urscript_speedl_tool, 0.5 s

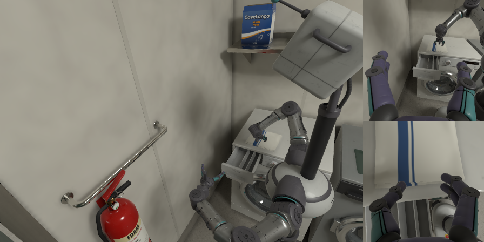R 425 871 1012, 41 79 45, 80 -8 -60, 44, tips 0 -28 96, 8 27 96, -8 27 97. L 55 677 606, 45 7 89, 89 3 -46, 83, tips 0 50 96, 8 -49 97, -8 -49 97. Camera 1803, -7 54 84, 99 13 0

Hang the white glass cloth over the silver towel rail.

speedl(in_tool([-0.006, -0.008, 0.059, 0.00, 0.00, 0.02]), a=5) # right
rq_move(153) # right
set_thumb([0.000, 0.009, 0.000]) # right
set_index([0.000, -0.005, 0.000]) # right
set_middle([0.000, -0.007, -0.001]) # right
speedl(in_tool([0.000, 0.000, 0.000, 0.00, 0.00, 0.00]), a=5) # left
rq_move(0) # left
set_thumb([0.000, 0.000, 0.000]) # left
set_index([0.000, 0.000, 0.000]) # left
set_middle([0.000, 0.000, 0.000]) # left
